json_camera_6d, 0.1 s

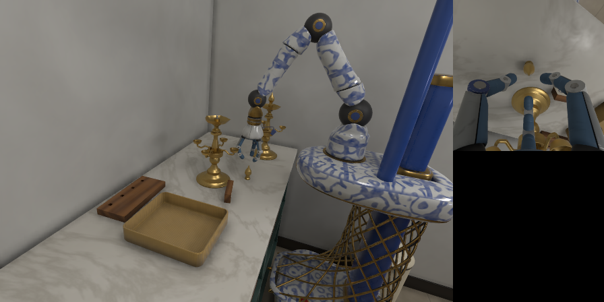R 102 22 1108, -8 92 39, -39 33 -86, 46, tips 0 -31 147, 27 15 147, -27 16 147. Base. Camera 555, 7 -92 -39
{"arm": {"position": [0.102, 0.022, 1.108], "rotation": [0.918, 0.222, -0.327, -0.387, 0.334, -0.860], "gripper": 0.046, "thumb": [0.000, -0.031, 0.147], "index": [0.027, 0.015, 0.147], "middle": [-0.027, 0.016, 0.147]}, "base": [0.000, 0.000, 0.000]}

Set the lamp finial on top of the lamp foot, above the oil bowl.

{"arm": {"position": [0.102, 0.037, 1.114], "rotation": [0.932, 0.203, -0.300, -0.354, 0.340, -0.871], "gripper": 0.046, "thumb": [0.000, -0.031, 0.147], "index": [0.027, 0.015, 0.147], "middle": [-0.027, 0.016, 0.147]}, "base": [0.000, 0.000, 0.000]}
